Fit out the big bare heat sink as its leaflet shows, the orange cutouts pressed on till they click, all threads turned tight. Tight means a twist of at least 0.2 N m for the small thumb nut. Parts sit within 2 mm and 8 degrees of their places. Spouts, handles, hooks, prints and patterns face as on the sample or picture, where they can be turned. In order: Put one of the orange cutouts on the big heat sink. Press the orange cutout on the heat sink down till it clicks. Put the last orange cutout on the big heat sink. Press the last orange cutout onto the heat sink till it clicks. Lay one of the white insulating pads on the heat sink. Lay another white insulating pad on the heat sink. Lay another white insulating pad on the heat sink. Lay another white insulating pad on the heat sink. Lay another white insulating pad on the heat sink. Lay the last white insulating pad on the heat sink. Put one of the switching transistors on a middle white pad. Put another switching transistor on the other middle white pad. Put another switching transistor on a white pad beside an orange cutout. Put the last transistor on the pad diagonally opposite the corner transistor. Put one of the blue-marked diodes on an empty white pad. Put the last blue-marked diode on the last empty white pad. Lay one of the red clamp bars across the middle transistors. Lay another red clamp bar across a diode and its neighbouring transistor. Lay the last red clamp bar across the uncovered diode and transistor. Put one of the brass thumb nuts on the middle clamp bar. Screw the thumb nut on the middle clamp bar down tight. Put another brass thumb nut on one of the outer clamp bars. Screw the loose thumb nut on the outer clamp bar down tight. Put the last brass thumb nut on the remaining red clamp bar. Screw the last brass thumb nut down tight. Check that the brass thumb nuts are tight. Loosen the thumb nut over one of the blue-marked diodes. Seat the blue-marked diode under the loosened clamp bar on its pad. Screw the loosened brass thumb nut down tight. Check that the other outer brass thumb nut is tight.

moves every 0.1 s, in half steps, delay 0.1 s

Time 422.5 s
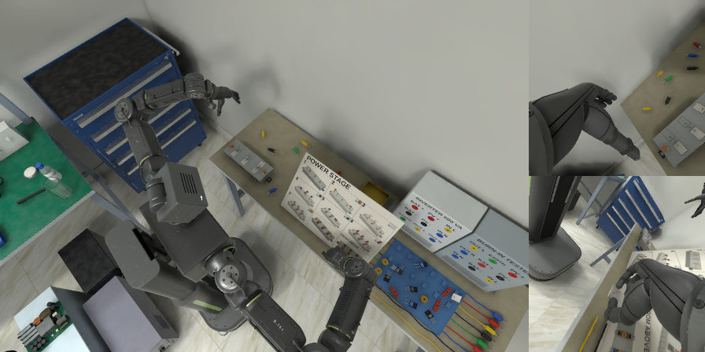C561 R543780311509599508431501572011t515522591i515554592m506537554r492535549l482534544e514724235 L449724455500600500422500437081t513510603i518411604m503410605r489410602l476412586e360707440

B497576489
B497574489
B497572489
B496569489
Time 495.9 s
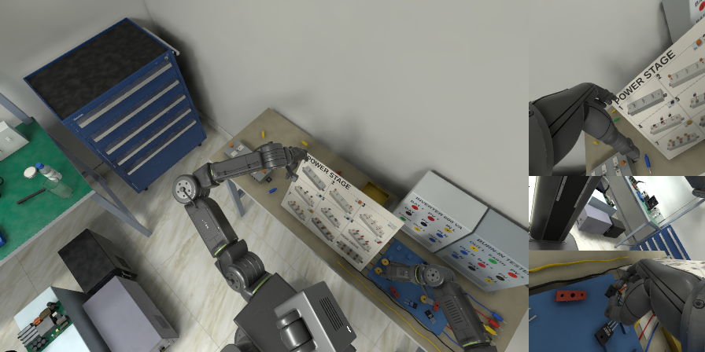C561 R599789296503599512403500523008t515524590i515552592m506537554r491535549l482535544e623728217 L515724379500600499430500429081t513510603i518411604m503410605r489410602l476412586e429707353

R463464462
R456474454
R452480452
R460486458e497488470
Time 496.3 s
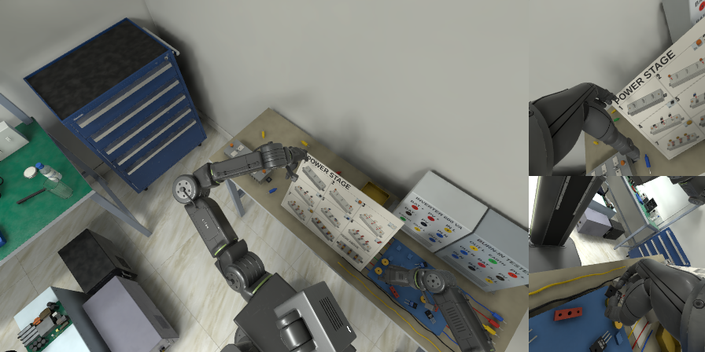C561 R594782291503599512403500523008t515524590i515552592m506537554r491535549l482535544e623725211 L515724379500600499430500429081t513510603i518411604m503410605r489410602l476412586e429707353

R477492475
hold
hold
hold
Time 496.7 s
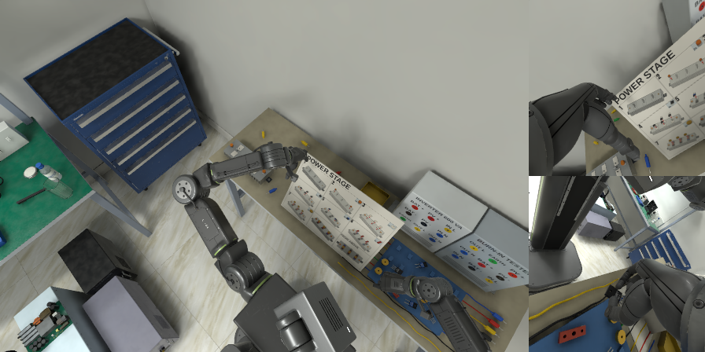C561 R589780286503599512403500523008t515524590i515552592m506537554r491535549l482535544e622723206 L515724379500600499430500429081t513510603i518411604m503410605r489410602l476412586e429707353

hold
B500501500
B500505499
B499510498
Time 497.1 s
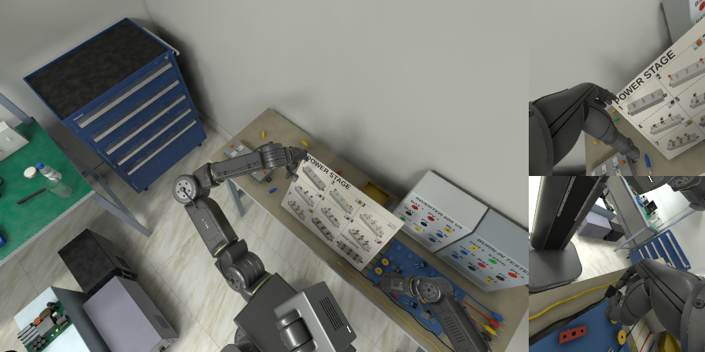C561 R589780286503599512403500523008t515524590i515552592m506537554r491535549l482535544e622723206 L516724379500600499430500429081t513510603i518411604m503410605r489410602l476412586e429707353

B499516497
B499522497
R496498500 B499528496
B498533495
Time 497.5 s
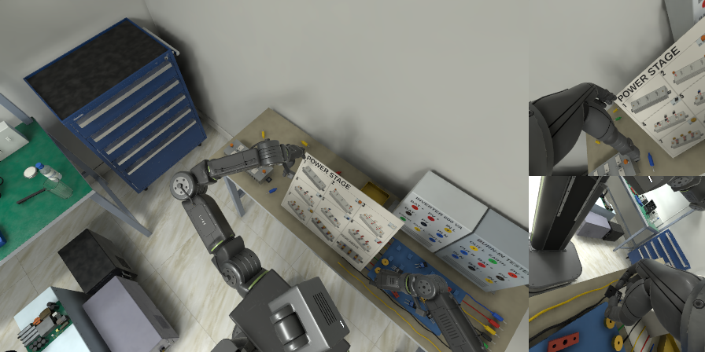C561 R586780288503599512403500523008t515524590i515552592m506537554r491535549l482535544e617723209 L513724382500600500430500429081t513510603i518411604m503410605r489410602l476412586e425707358

B498537495
B498542494
B498547493
B497551492
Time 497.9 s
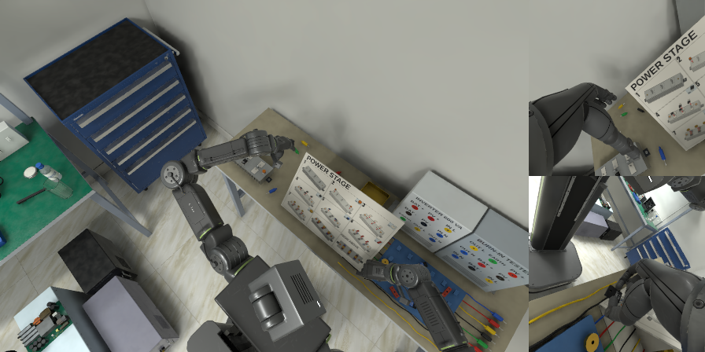C561 R574780297503599512403500525008t515524590i515552592m506537554r491535549l482535544e606723217 L503724392500600500428500430081t513510603i518411604m503410605r489410602l476412586e416707369

B497555492
B497559491
B497563490
B497566490
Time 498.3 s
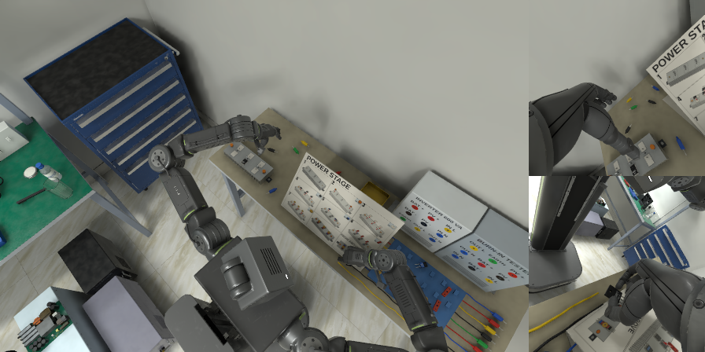C561 R559780310503599512404500527008t515524590i515552592m506537554r491535549l482535544e589723230 L490724407500600500427500432081t513510603i518411604m503410605r489410602l476412586e402707385

B497569490
B497571490
B496572489
B496574489
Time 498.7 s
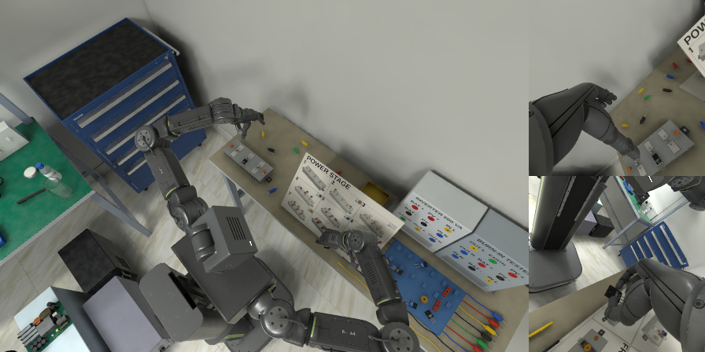C561 R540780327504599512405500530008t515524590i515552592m506537554r491535549l482535544e568723246 L474724426500600500425500434081t513510603i518411604m503410605r489410602l476412586e386707407

B496575488
B497576488
B497576488
B496576489
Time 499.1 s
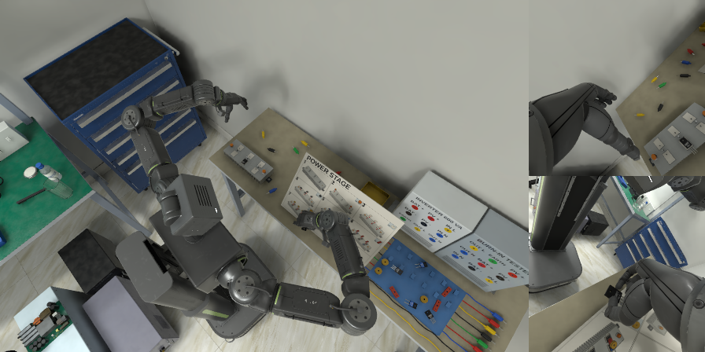C561 R520780346504599511406500533008t515524590i515552592m506537554r491535549l482535544e545723264 L458724447500600500423500437081t513510603i518411604m503410605r489410602l476412586e369707430

B496575489
B496574489
B497573489
Rt500503499i501494497r500501499 B497571489
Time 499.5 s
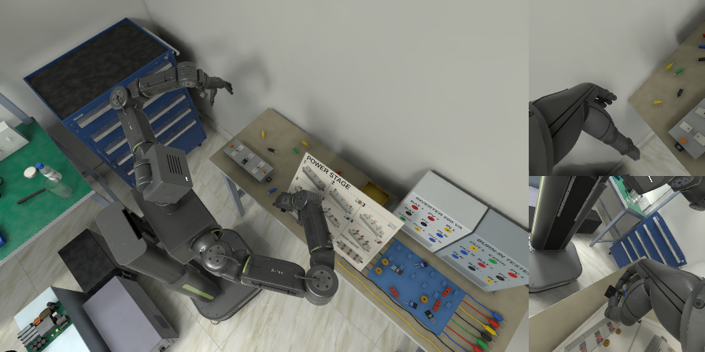C561 R503780363504599511407500536008t515524590i515552592m506537554r491535549l482535544e523723283 L443724466500600499421500439081t513510603i518411604m503410605r489410602l476412586e352707455

B497569490
B497566490
B497563491
B497559491
